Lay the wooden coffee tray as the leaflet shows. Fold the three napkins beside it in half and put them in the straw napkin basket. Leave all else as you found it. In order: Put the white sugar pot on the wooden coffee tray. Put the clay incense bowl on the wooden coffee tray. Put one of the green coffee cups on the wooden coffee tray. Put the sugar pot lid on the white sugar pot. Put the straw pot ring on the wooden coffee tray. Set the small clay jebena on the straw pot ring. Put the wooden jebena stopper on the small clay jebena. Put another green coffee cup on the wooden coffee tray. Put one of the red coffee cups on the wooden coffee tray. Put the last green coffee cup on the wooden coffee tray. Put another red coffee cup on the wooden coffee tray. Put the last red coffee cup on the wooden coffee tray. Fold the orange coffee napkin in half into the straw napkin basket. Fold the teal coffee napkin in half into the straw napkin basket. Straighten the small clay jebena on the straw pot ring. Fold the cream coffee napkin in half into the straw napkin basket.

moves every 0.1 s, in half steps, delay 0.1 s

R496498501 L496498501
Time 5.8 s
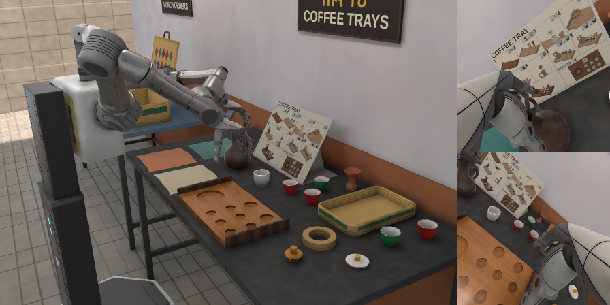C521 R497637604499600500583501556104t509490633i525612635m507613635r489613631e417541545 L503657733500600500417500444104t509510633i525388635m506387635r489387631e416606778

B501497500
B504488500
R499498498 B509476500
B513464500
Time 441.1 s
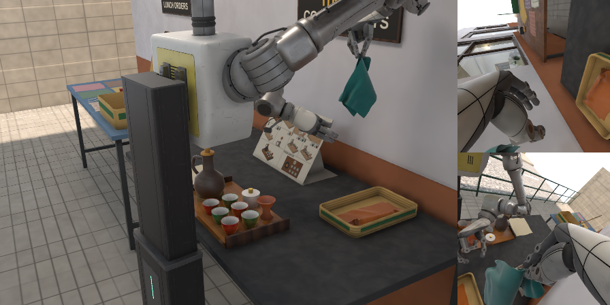C521 R609563639500600500412500547000t517540636i527553635m508554636r489547560e603504550 L581626617577550540454500589037t514476634i526422635m507422635r489456571e477626679

R501474497499486498500t502520493 L519448506t500499500i500501500m500501500r500501500e541474514
R501476497497486499500t502520493 L520450508501500497500t500496499i500502500m500503500r500500499e538474513
R502474499498488501500t502520493 L522450509503500495500t500503500i500499500m500500501r500500501e535474511
R500476500500488500500t502520493 L527454510503500491500e527476510
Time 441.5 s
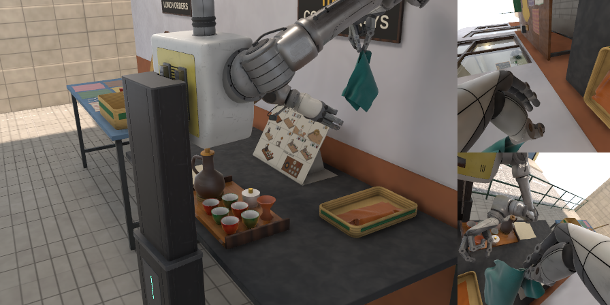C521 R610558639500600500408500539000t517540636i527553635m508554636r489547560e602504553 L585615619577549540454500589031t515472634i526425635m507425635r489457571e485621681

R501476497500488500500t502520493 L529460511506500487500m500499500
R501478497500488500500t502520493 L527470512508500485500
R499484498500490500500t502520493 L523480511508500485500
R499488498499494498500t502520493 L518486511506500487500
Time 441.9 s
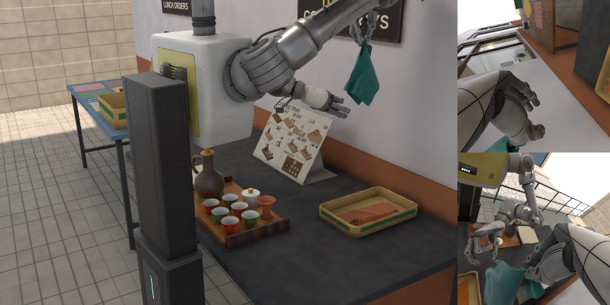C521 R610553639500600500405500530000t517540636i527553635m508554636r489547560e600505557 L591607621581542541454500589034t515474634i526424635m507425635r489457571e489617683

R499490496499496498500t502520493 L513488506505500490500
R497492497t502520493 L505494503
Rt502520493 L499498498501500497500
Rt502520493 L499498498
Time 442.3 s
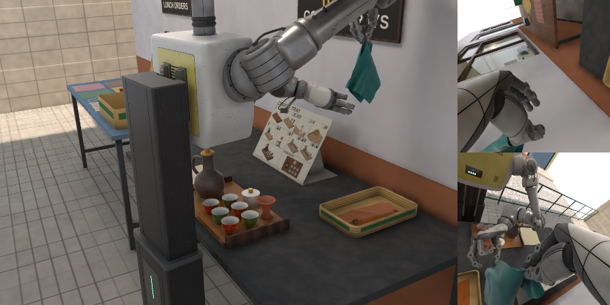C521 R611551639501600500404500527000t517540636i527553635m508554636r489547560e600505559 L595605623584535543454500589034t515474634i526424635m507424635r489457571e489617683

Rt502520493
Rt502520493
Rt502520493
Rt502520493
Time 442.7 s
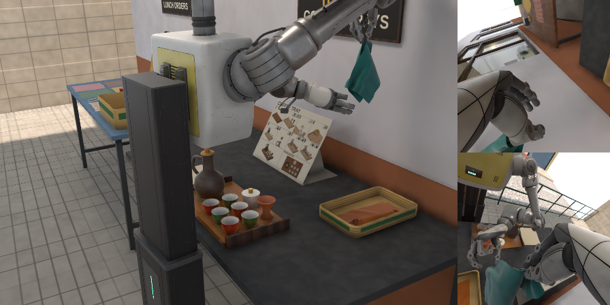C521 R611551639501600500404500527000t517540636i527553635m508554636r489547560e600505559 L595605623584534543454500589034t515474634i526424635m507424635r489457571e489617683

Rt502520493
Rt502520493
Rt502520493
Rt502520493
Rt502520493
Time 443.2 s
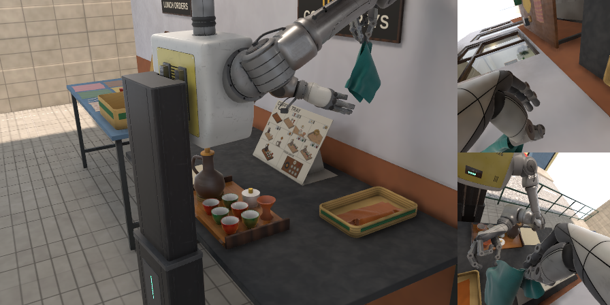C521 R611551639500600500404500527000t517540636i527553635m508554636r489547560e600505559 L595605623584534543454500589034t515474634i526424635m507424635r489457571e489617683

Rt502520493
Rt502520493
Rt502520493
Rt502520493
Rt502520493 L500496500
Rt502520493 L506494504e507488508
Rt502520493 L511492507e510484511
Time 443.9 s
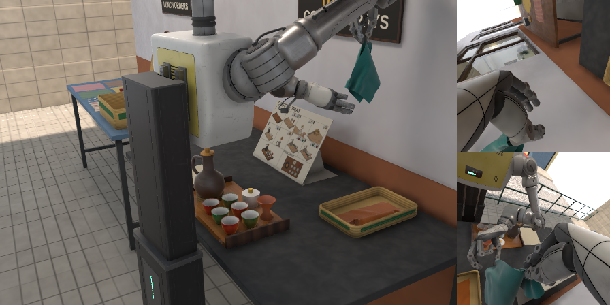C521 R611551639500600500404500527000t517540636i527553635m508554636r489547560e600505559 L595604624584534543454500589034t515474634i526424635m507424635r489457571e489617683

Rt502520493 L514490510e510484511
Rt502520493 L516488511e510484509
Rt502520493 L517488513e511482509
Rt502520493 L516490511e511484507
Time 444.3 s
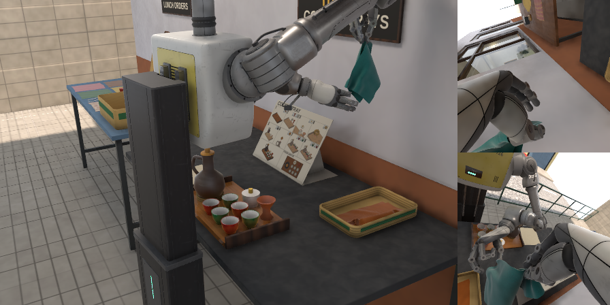C521 R611551639500600500404500527000t517540636i527553635m508554636r489547560e600505559 L599603626584534543454500589034t515474634i526424635m507424635r489457571e491614685

Rt502520493 L513490508e508486506
Rt502520493 L509492508e508490504
Rt502520493 L506494504e506492504
Rt502520493 Le505494503
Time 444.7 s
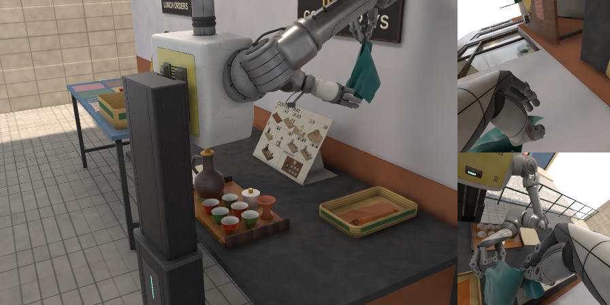C521 R611551639500600500404500527000t517540636i527553635m508554636r489547560e600505559 L602601629584534543454500589034t515474634i526424635m507424635r489457571e493612686

Rt502520493
Rt502520493
Rt502520493
Rt502520493
Rt502520493 L498498501
Rt502520493 L497496503
Rt502520493 L496494508
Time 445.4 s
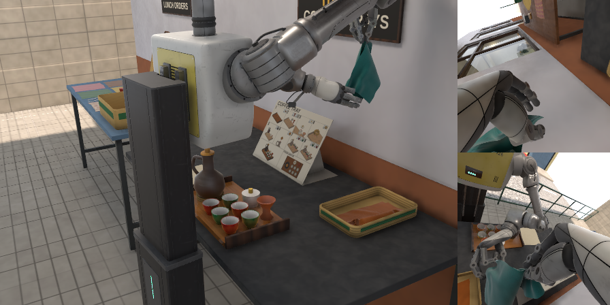C521 R611551639500600500404500527000t517540636i527553635m508554636r489547560e600505559 L602601629584534543454500589034t515474634i526424635m507424635r489457571e493611686

Rt502520493 L495492510
Rt502520493 L496494512
Rt502520493 L497494509
Rt502520493 L496494508
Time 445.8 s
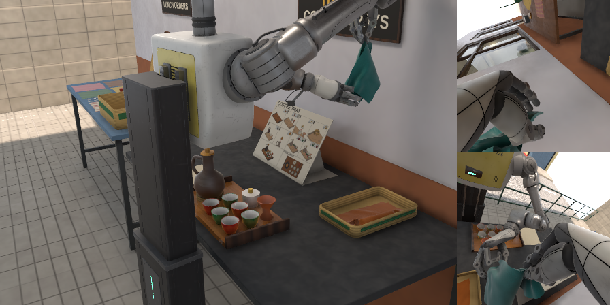C521 R611551639500600500404500527000t517540636i527553635m508554636r489547560e600505559 L602600631584534543454500589034t515474634i526424635m507424635r489457571e492610688

Rt502520493 L497496505
Rt502520493
Rt502520493 L497498499
Rt502520493
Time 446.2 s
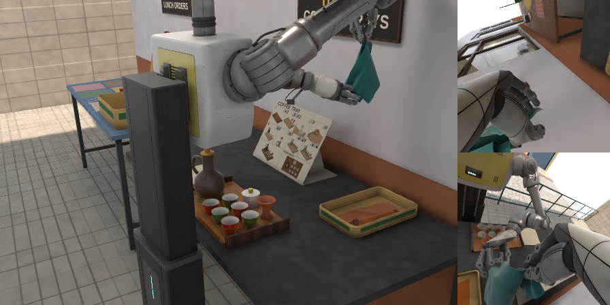C521 R611551639500600500404500527000t517540636i527553635m508554636r489547560e600505559 L601599633584534543454500589034t515474634i526424635m507424635r489457571e491609689

Rt502520493
Rt502520493
Rt502520493 L499498498
Rt502520493 L502498499
Rt502520493 L504500501
Rt502520493 L507502502503498501500
Rt502520493 L511502503
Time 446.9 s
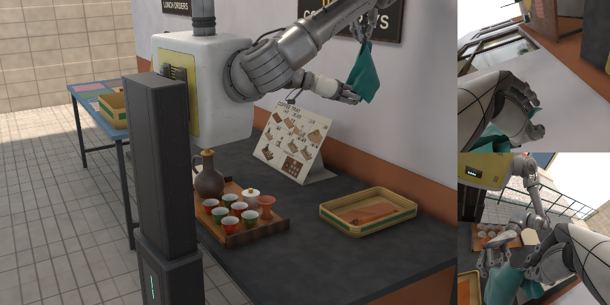C521 R611551639501600500404500527000t517540636i527553635m508554636r489547560e600505559 L602600633584534543454500589034t515474634i526424635m507424635r489457571e491609689

Rt502520493 L513500502500500500500
Rt502520493 L511500503e506490504
Rt502520493 L509500503e506490504
Rt502520493 L507500502e505492503
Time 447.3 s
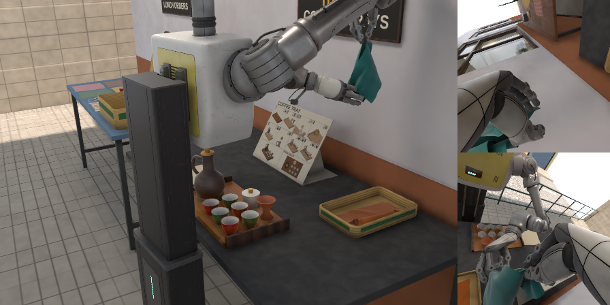C521 R611551639500600500404500527000t517540636i527553635m508554636r489547560e600505559 L605600634583534544454499589034t515474634i526424635m507424635r489457571e493609689

Rt502520493 L506500500
Rt502520493 L504500499
Rt502520493
Rt502520493
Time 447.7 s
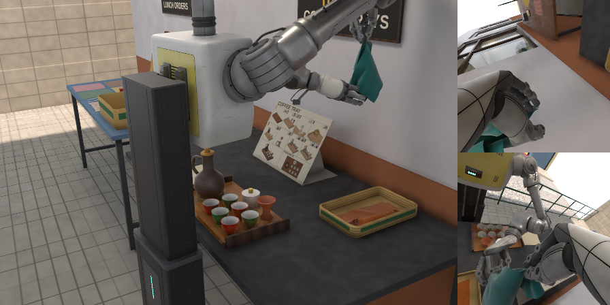C521 R611551639501600500404500527000t517540636i527553635m508554636r489547560e600505559 L607601635583534544454500589034t515474634i526424635m507424635r489457571e493608689

Rt502520493 L497498499
Rt502520493
Rt502520493 L495498497
Rt502520493 L491498492
Rt502520493 L485500488
Rt502520493 L479500482
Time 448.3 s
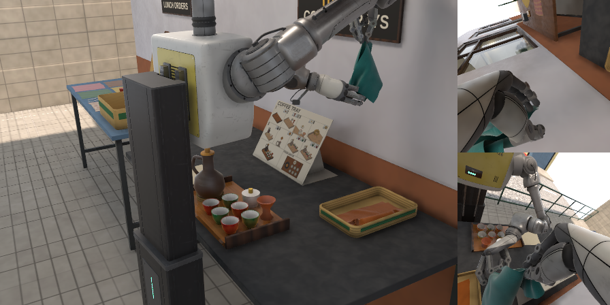C521 R611551639500600500404500527000t517540636i527553635m508554636r489547560e600505559 L606601634583534543454500589034t515474634i526424635m507424635r489457571e493608689

Rt502520493 L476500479
Rt502520493 L476500479e496508495
Rt502520493 L479500482e497506497
Rt502520493 L483498487e497504497
